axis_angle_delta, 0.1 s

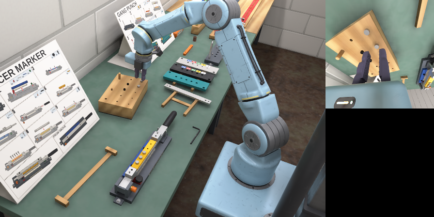R 589 -172 966, 0 0 -100, -100 9 0, 21. Base. Camera 85 862 1717, 28 -73 -62, -90 -42 9

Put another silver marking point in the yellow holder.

position: 0.1 0.3 -0.6; rotation: -0.88 -0.48 0.02 0.1
